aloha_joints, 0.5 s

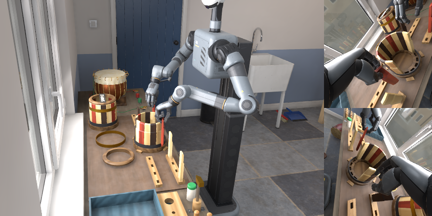R joints -4 60 -42 135 33 -49 8, 376 -127 231, -1 1 -100, 63 78 0, 26, tips 17 25 123, 25 68 124, 6 68 124, -13 40 66. L joints -16 43 -36 136 11 -59 19, 380 135 239, 2 0 -100, -86 52 -2, 5, tips 17 -34 123, 25 -58 123, 6 -55 125, -14 -43 56. Torso joints 837. Base. Camera 794 1618 980, -24 -89 -40, -97 25 3
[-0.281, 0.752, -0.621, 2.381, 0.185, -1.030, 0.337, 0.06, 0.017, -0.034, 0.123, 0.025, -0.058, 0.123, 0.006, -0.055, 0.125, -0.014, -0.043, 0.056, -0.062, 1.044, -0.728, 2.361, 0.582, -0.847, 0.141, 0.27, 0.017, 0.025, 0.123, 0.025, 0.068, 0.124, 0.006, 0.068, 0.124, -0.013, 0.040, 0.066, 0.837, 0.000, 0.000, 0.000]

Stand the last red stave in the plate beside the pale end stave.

[-0.127, 0.751, -0.812, 2.367, 0.295, -1.026, 0.159, 0.00, 0.021, -0.066, 0.108, 0.024, -0.045, 0.117, 0.006, -0.034, 0.112, -0.014, -0.043, 0.056, -0.554, 0.863, -0.456, 2.406, 0.060, -0.893, 0.599, 0.28, 0.017, 0.025, 0.123, 0.026, 0.069, 0.124, 0.006, 0.068, 0.124, -0.013, 0.040, 0.066, 0.837, 0.000, 0.000, 0.000]
